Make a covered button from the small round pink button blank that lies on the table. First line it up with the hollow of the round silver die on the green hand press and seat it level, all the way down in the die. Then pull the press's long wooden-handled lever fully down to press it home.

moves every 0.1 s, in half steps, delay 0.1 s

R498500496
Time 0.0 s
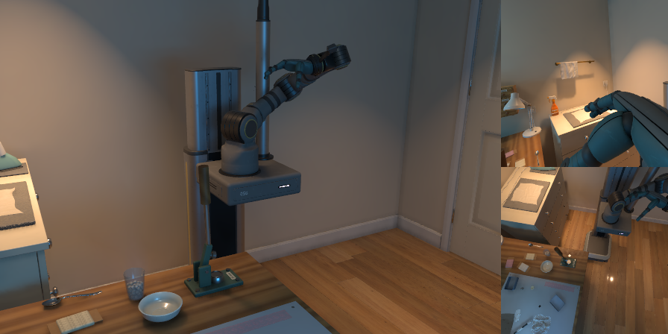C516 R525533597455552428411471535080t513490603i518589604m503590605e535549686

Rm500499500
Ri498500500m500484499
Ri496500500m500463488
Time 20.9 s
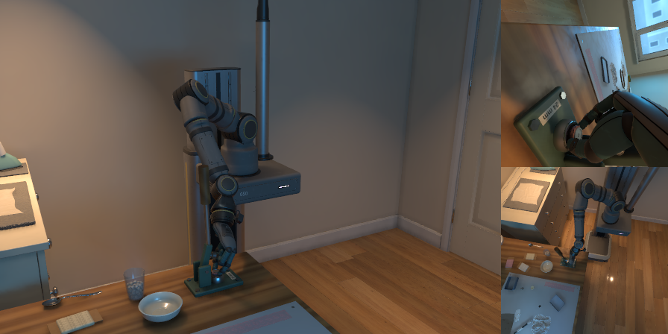C516 R480645522461590479547500412009t514525604i513555605m506538552e457546601

R501500497t500509498i501491498e492506502
Rt500503499i500497499
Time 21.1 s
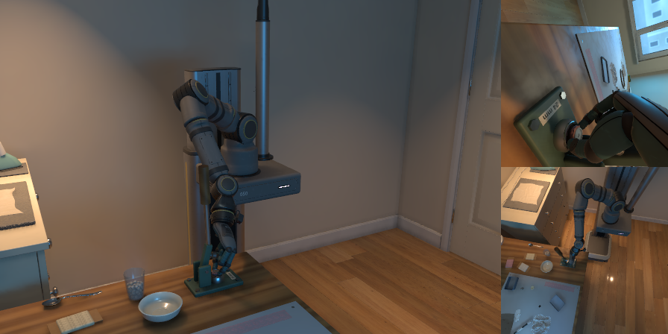C516 R480645522461590479547500412009t513525604i513555605m506538552e456546601

Rt501500500i500501500
Rt501499500i500501500
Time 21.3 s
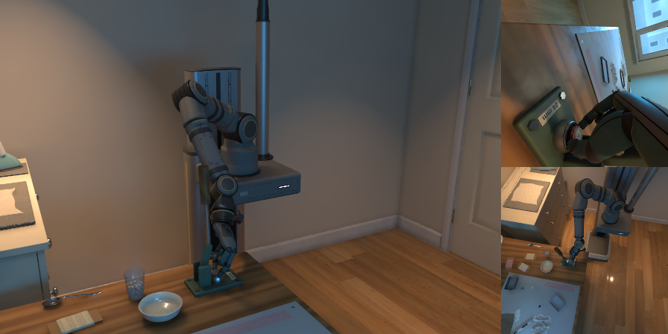C516 R480645522461590479547500412010t513524604i513556605m506538552e456547601

R500500500t501498500i500502500
Rt500497500i500502500
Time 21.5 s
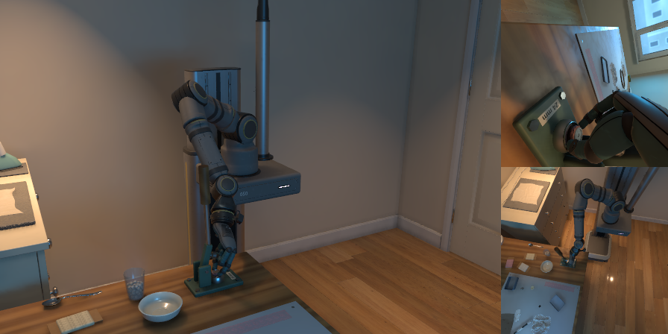C516 R480645522461590479547500412012t514523604i513557605m506538552e456547601

Rt500497500i500503500
Rt500496500m500499502
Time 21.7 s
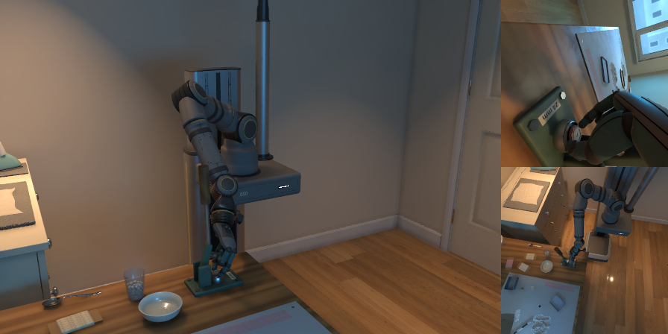C516 R480646522461590479547500412014t514521604i513559605m506538552e456547601

Rt500496500m500500505
Rt499497500i500501500m500500505
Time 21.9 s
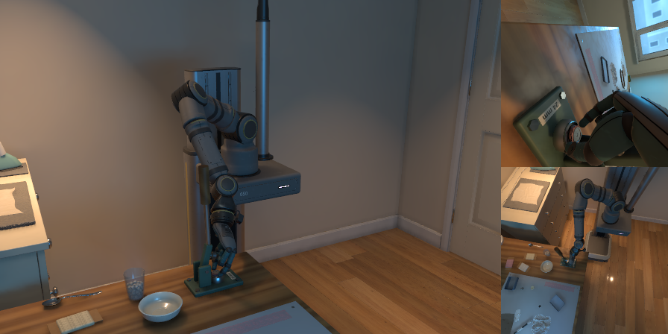C516 R480646522461590479547500412017t514519604i513560605m506537554e456547601

R502498499t499496500i500503500m500500505
R503488501t499492500i499508500m500500505
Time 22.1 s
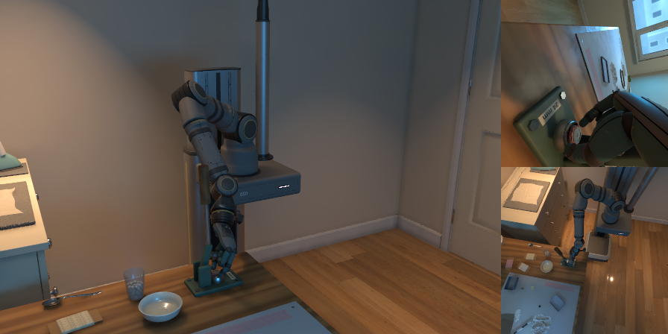C516 R480645522461590479547500412019t513518604i513561605m506537558e456547601

R508478503t499491500i499509500m500499504e498488510
R520468508m500499503e497482515
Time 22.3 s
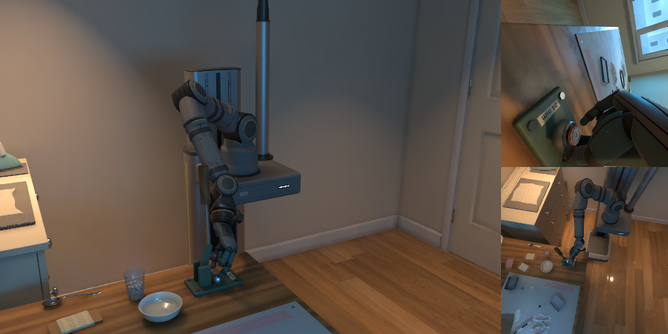C516 R481644522461590479547500412027t513512604i513567605m506537561e456546602

R530464514t500496500
R531466513
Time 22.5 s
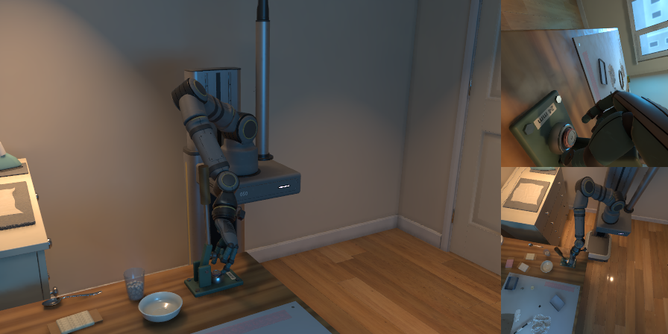C516 R483641523461590479547500412031t512509604i512570605m506536562e456545603

R529472512
R519482506
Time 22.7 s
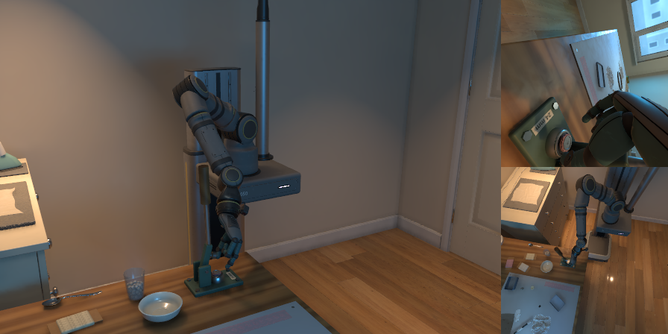C516 R485639524461590479547500412032t513509604i512570605m506536562e457542604

hold
hold
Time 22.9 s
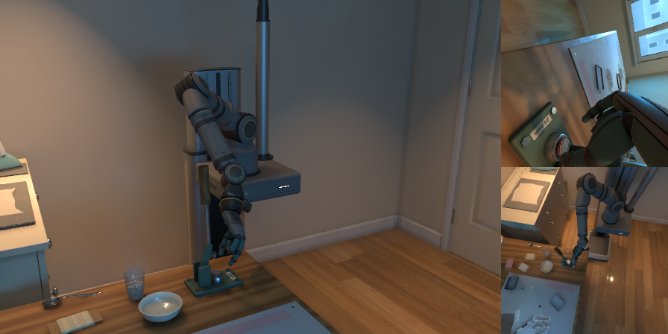C516 R486638524461590479547500412032t513509604i512570605m506536562e458542604

hold
R500500500
hold
Rt500499500i501502501m500500501
Rt500495501i501506501m499501510
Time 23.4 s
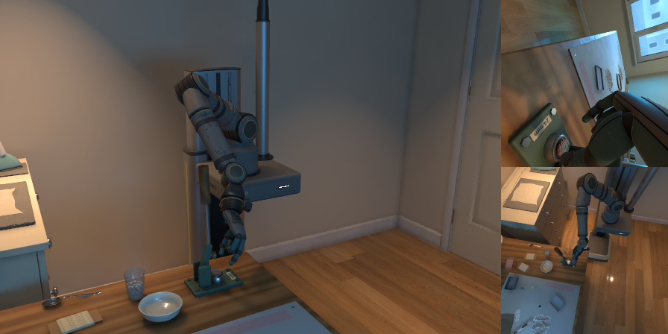C516 R486638524461590479547500412032t513508604i512570605m506536562e458541604

Rt500489501i503512501m498508527
Rt500484499i504513499m498532539
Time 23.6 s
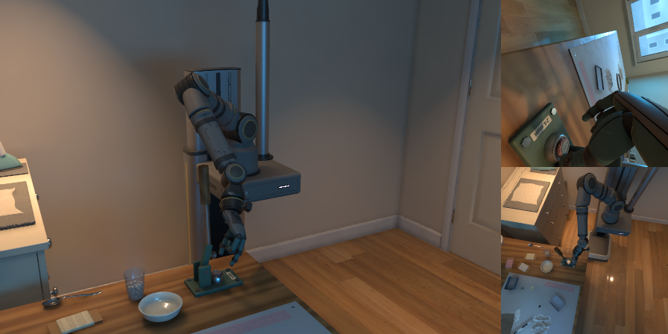C516 R486638524461590479547500412040t512503605i513577606m505536573e458541604

Rt500486498i504513498m499551532
Rm500539517
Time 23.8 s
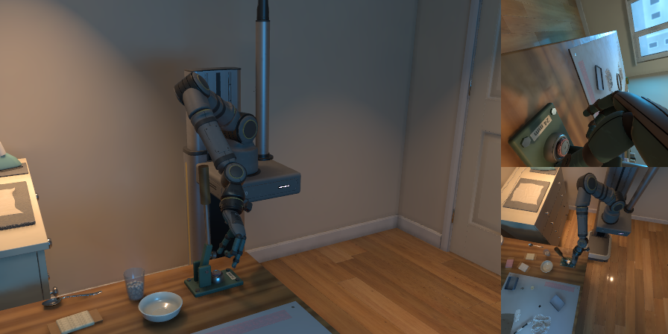C516 R486638524461590479547500412067t513494604i516585605m503562602e458541604

Rm500524502
Rm500511499
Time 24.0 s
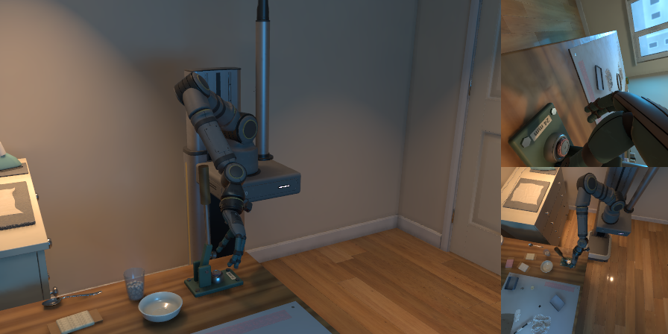C516 R486638524461590479547500412080t512490603i517590604m504583606e458541604

hold
R500490500500504500500t500501500i500499500m500499500
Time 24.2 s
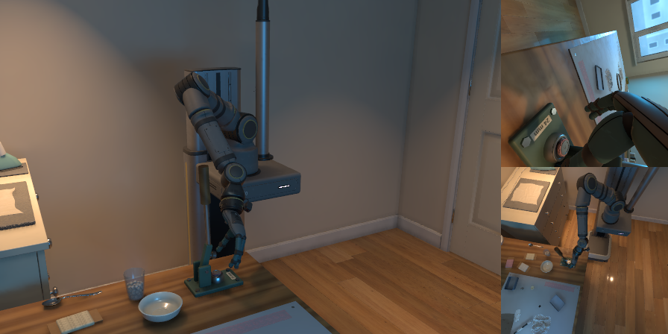C516 R486638524461590479547500412080t512490603i517590604m503588605e458541604

R502472499500512500500t500505501i500496501m500495500
R501448497500524500500t500503501i500498501m500498500e520470512
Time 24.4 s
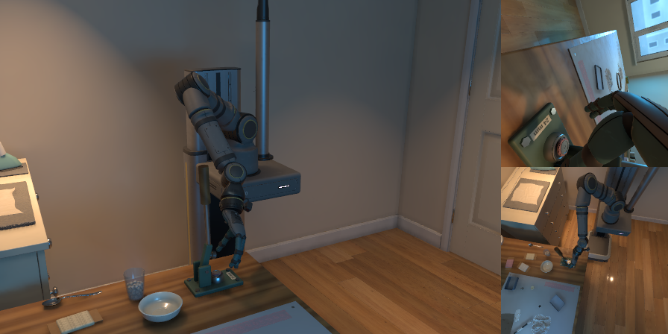C516 R486636524460590480545500411080t513491604i517588604m503586605e458540604

R503426496500536500500i500498501e520466517
R501408497500544500500m500501500e524460521
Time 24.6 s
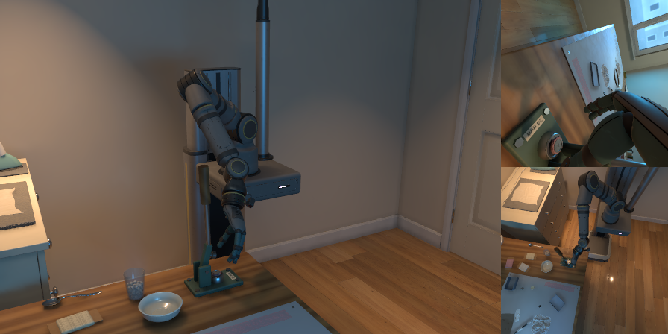C516 R486631524459590484537500407080t513493604i517587605m503586605e460538606

R501398497500548500500
R501386497500546500500
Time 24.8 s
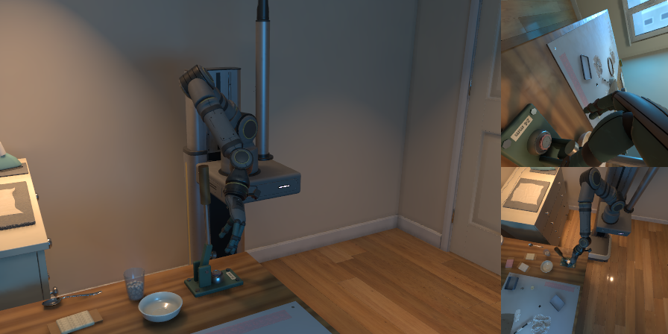C516 R486623524457590489524500403080t513493604i517586605m503586605e462534608

R501372497500542500500
R498360496500534500500
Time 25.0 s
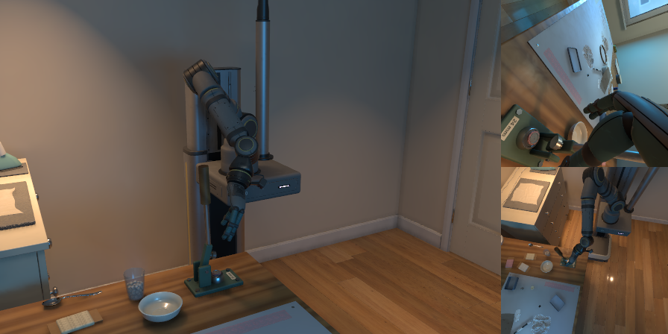C516 R486613524456590494512499401080t513493604i517586605m503586605e465530610

R495356498502522499500
R479364490502514499500e515468542
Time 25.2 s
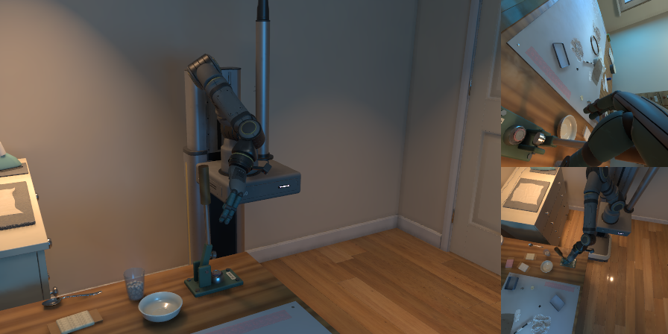C516 R486601524456590498503499400080t513493604i517586605m503586605e467527614

R454378476
R425408459500504500500
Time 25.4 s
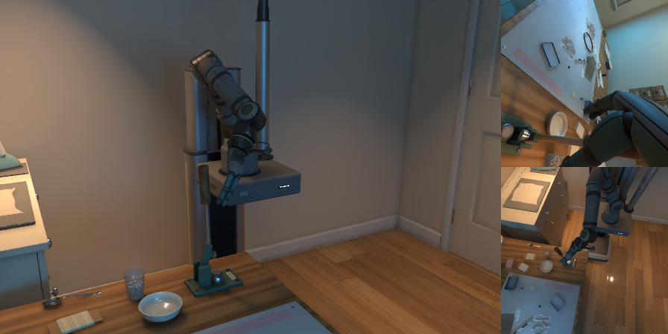C516 R483590523456590500501500400080t513493604i517586605m503586605e468525617

R399444446
R384482440t500505500i500497500m500495500
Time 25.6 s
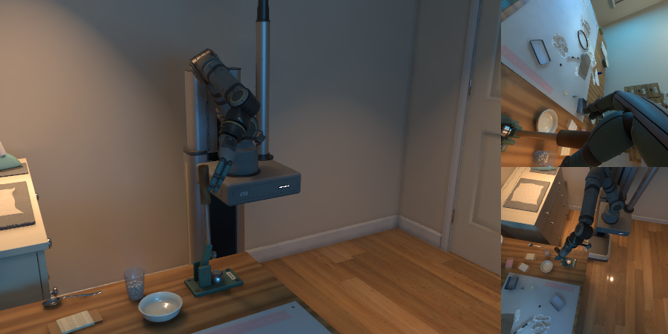C516 R476584519457590500500500400080t513493604i517586605m503586605e465526617

R383508443e460538475
R402534462t500505500i501497500m500495500
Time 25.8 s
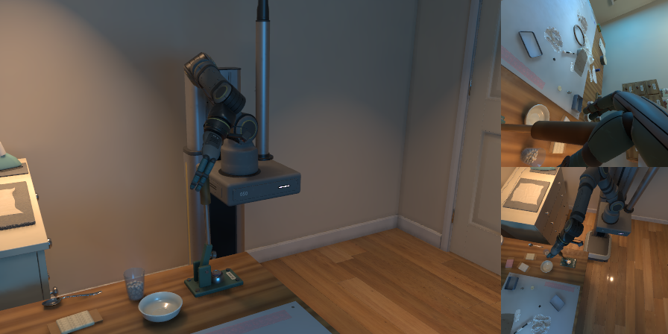C516 R467584514457590500500500400074t513495604i517583606m503582605e462529614

R427560485t499500500i501496500m500496500
R454582499t500504501i500499500m500499500
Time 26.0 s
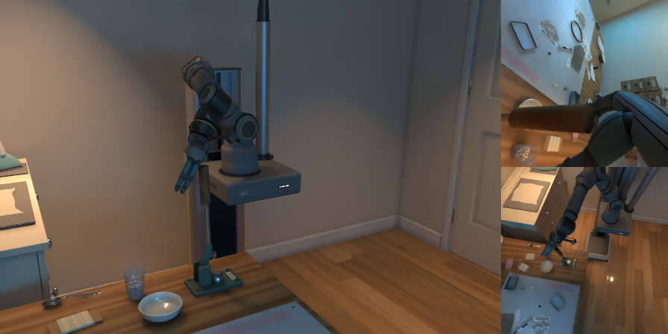C516 R459587512457590500500500400071t512497604i518581606m503580605e459531614

R480572513t501508501i500497500m500498500
R492548515t501512501i500496501m500497500
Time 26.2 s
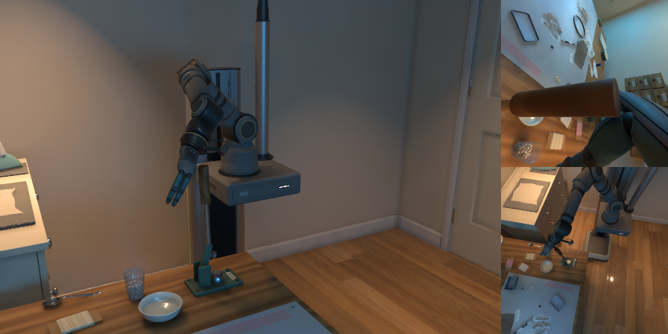C516 R457594513456590500500500400068t513499605i518580606m503579605e458532614

Rt500500499i500499500m500499500
R499512503t500499500i500499500m500499500
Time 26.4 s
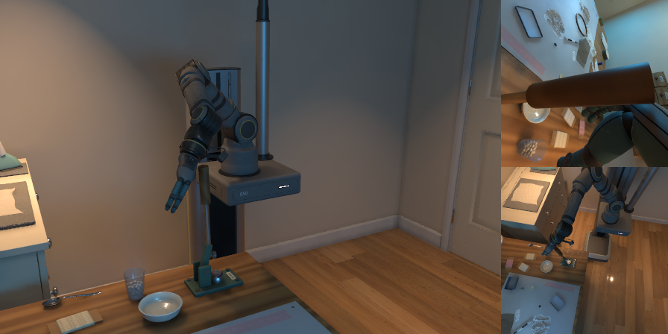C516 R456597514456590500500500400060t513505605i518578606m503578605e457533614

Rt500495499i500501499m500501500
hold
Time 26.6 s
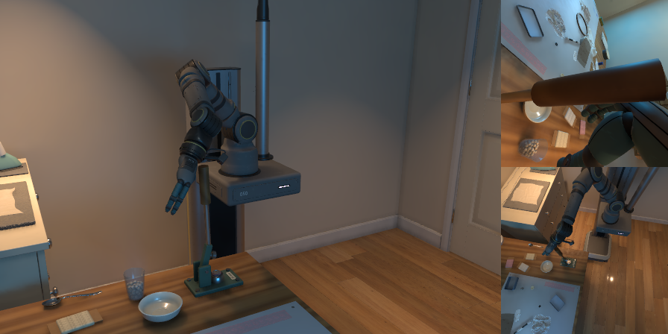C516 R456597514456590500500500400063t513502605i518578606m503578605e457533614

R502500499
R504498500t500499500
R516500505
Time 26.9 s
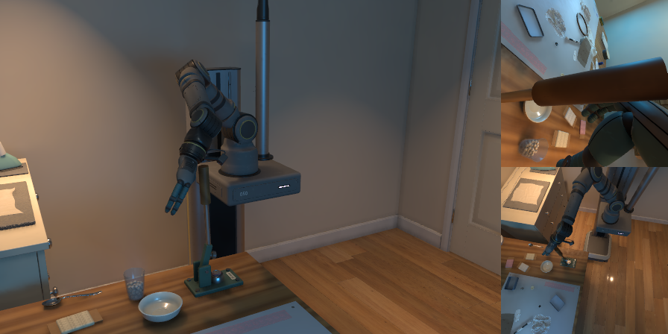C516 R456598514456590500500500400065t513500604i518578605m503578605e457533614

R530500511501498497500
R546504519501494493500
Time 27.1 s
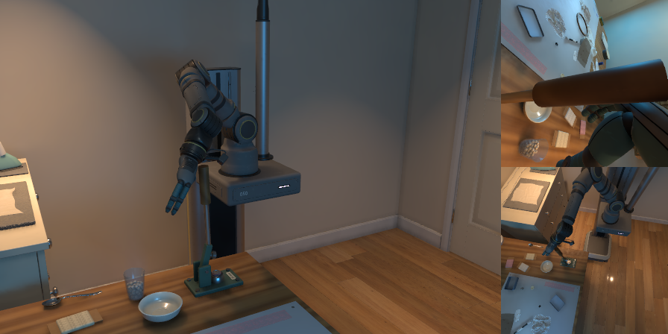C516 R457598514456590500500500400066t513500604i518579605m503578605e458532614

R558506522501488488500e508484516
R580512529501480484500
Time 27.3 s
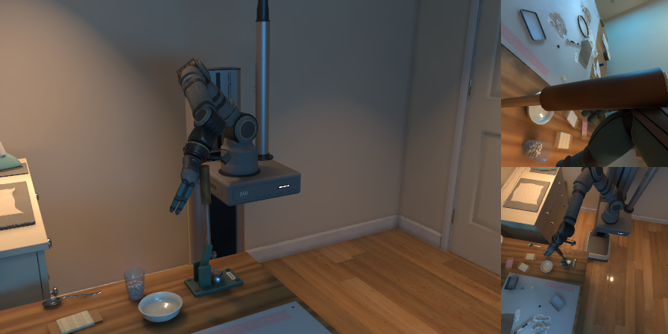C516 R460598516459591499502500400066t513500604i518579605m503578605e458531615

R598518533501472479500
R612528540503468476500
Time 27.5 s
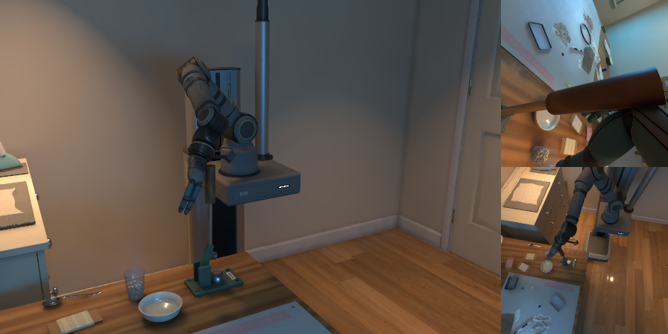C516 R467599518463593497507500400066t513500604i518579605m503578605e458530617

R618538543504464473500
R619548545506462472500
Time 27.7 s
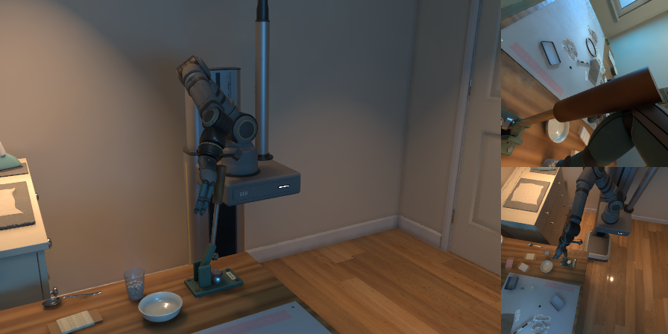C516 R475601521471595495516500401066t513500604i518579605m503578605e456530619

R617556546509462473500e479520495
R615566545509462473500
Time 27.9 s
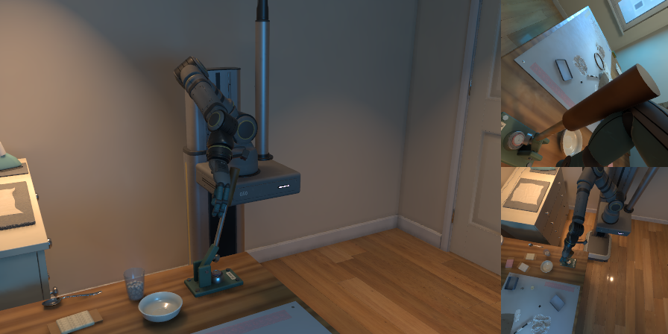C516 R485605525479598494527500404066t513500604i518579605m503578605e454532618

R610572545510464475500
R604584546508472480500
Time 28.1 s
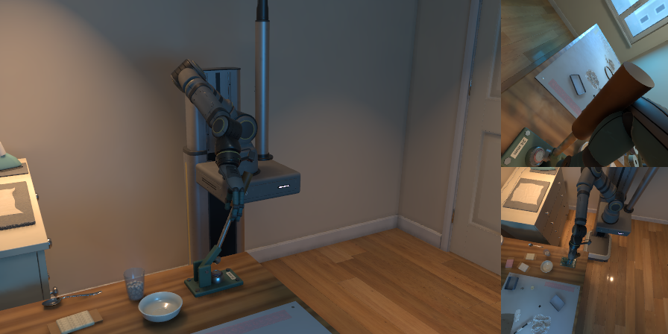C516 R494610528488599495536500407066t513500604i518579605m503578605e452535617

R597592545505480488500
R585596540
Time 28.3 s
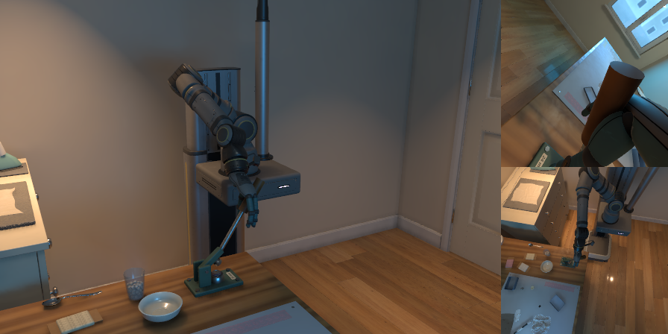C516 R502616532494600497544500410066t513500604i518579605m503578605e452537614

R571594534
R554582526
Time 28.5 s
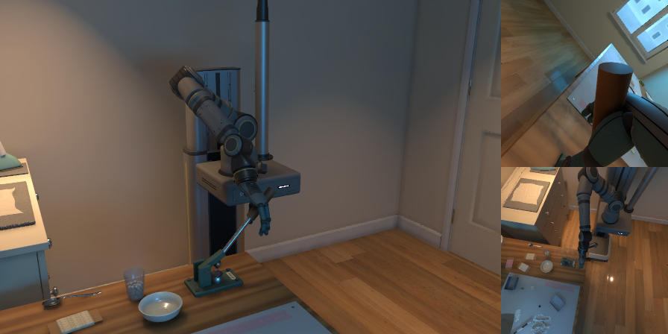C516 R509624535496600497546499411066t513499604i518579605m503578605e455537610

R541568519
R529550512t500501500
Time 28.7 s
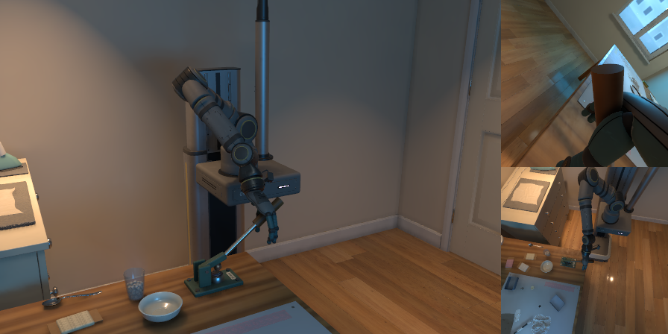C516 R513630537497600497547499412066t512499604i518579605m503578605e456539607

R520536508
R516528505
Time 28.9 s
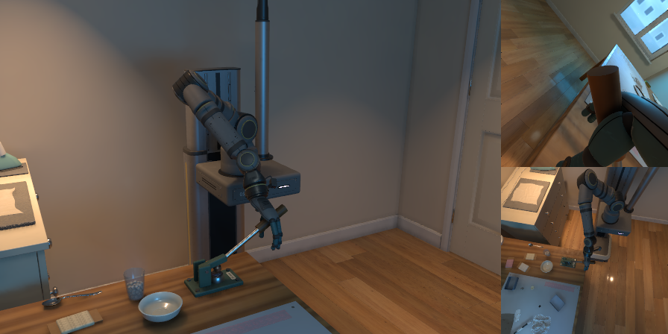C516 R515634538497600497547499412066t512499604i518579605m503578605e456541605

R513524504
Rt501502501
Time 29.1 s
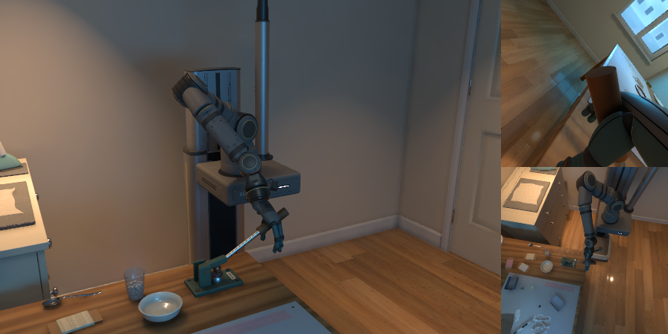C516 R515635539497600497547499412066t512499604i518579605m503578605e456543605

R509514500
R507510501
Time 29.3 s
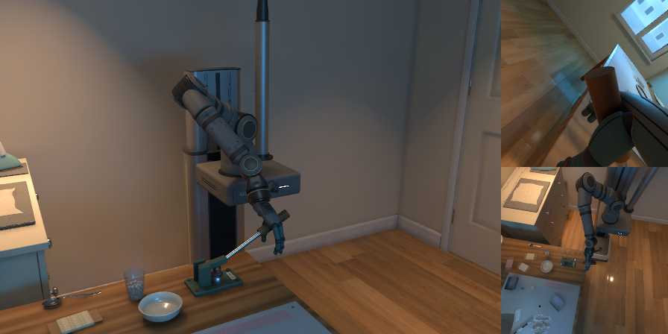C516 R516636539497600497547499412066t512499604i518579605m503578605e456543604

hold
hold
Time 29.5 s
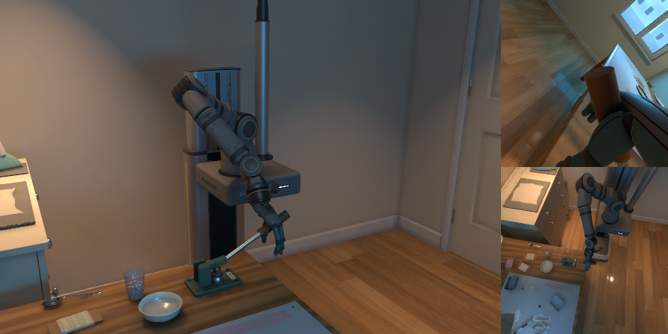C516 R516637539497600497547499412066t512499605i518579605m503578605e455544604

hold
R509512500
R510518502t502502500
R510520502t502503500
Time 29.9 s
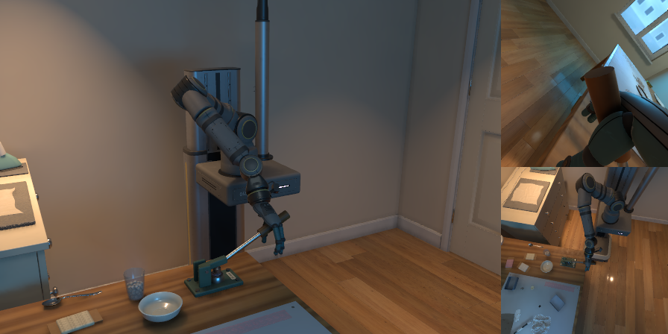C516 R516637539497600497547499412066t512499605i518579605m503578605e455544604

R510520502
R510520502
